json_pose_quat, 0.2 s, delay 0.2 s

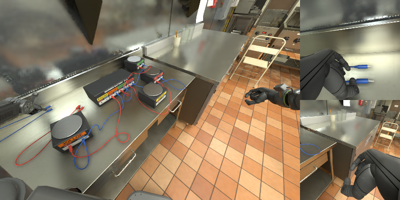R 561 -358 209, 20 51 -84, 94 -34 2, 10, tips 14 24 91, 14 56 92, 5 37 62, -8 34 55, -18 33 50. L 452 762 34, 45 -7 -89, -6 -100 5, 10, tips 14 -23 91, 15 -56 92, 6 -37 62, -8 -34 55, -18 -33 50. Base. Head 10 45. Camera 134 15 563, 70 12 -71, 17 -98 0
{"right": {"position": [0.561, -0.358, 0.209], "rotation": [0.157, -0.782, -0.554, -0.239], "gripper": 0.010, "thumb": [0.014, 0.024, 0.091], "index": [0.014, 0.056, 0.092], "middle": [0.005, 0.037, 0.062], "ring": [-0.008, 0.034, 0.055], "little": [-0.018, 0.033, 0.050]}, "left": {"position": [0.452, 0.762, 0.034], "rotation": [0.033, 0.972, -0.022, 0.233], "gripper": 0.010, "thumb": [0.014, -0.023, 0.091], "index": [0.015, -0.056, 0.092], "middle": [0.006, -0.037, 0.062], "ring": [-0.008, -0.034, 0.055], "little": [-0.018, -0.033, 0.050]}, "base": [0.000, 0.000, 0.000], "head": [0.175, 0.784]}

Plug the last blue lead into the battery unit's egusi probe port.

{"right": {"position": [0.560, -0.358, 0.209], "index": [0.014, 0.056, 0.091], "ring": [-0.008, 0.034, 0.056]}, "left": {"position": [0.451, 0.762, 0.032], "rotation": [0.032, 0.972, -0.019, 0.232], "thumb": [0.014, -0.023, 0.092], "little": [-0.018, -0.033, 0.049]}, "head": [0.173, 0.784]}
